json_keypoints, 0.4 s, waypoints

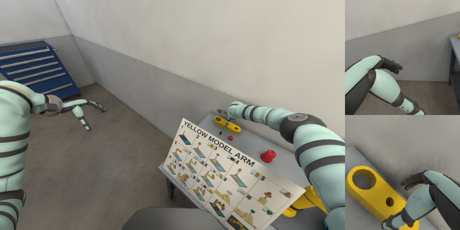R 655 -367 52, 0 1 -100, 76 -64 -1, 73, tips 12 -4 104, 20 82 105, 6 82 105. L 419 309 309, -3 -42 -91, -100 9 0, 81, tips 13 10 103, 18 -89 104, 3 -90 105. Base. Head 2 40. Camera 115 3 631, 72 2 -70, 3 -100 0
{"right": {"points": [655.1, -367.9, 172.5, 619.2, -337.0, 52.7, 690.7, -397.3, 52.2], "thumb": [12.5, -3.8, 104.3], "index": [20.0, 82.2, 105.3], "middle": [5.5, 82.4, 105.4]}, "left": {"points": [422.7, 359.0, 418.3, 368.5, 313.1, 309.2, 468.7, 304.3, 309.5], "thumb": [12.7, 10.4, 103.3], "index": [17.8, -89.0, 104.3], "middle": [3.4, -89.5, 105.2]}, "base": [0.0, 0.0, 0.000], "head": [0.027, 0.699]}

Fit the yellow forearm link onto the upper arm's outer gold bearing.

{"right": {"points": [656.2, -365.3, 143.3, 627.7, -341.3, 23.3, 684.2, -389.8, 23.3], "thumb": [13.1, 12.6, 105.2], "index": [19.5, 73.8, 106.6], "middle": [5.5, 74.9, 105.4]}, "left": {"points": [423.1, 358.9, 418.2, 368.8, 313.1, 309.1, 469.0, 304.3, 309.4]}, "base": [0.0, 0.1, 0.000]}
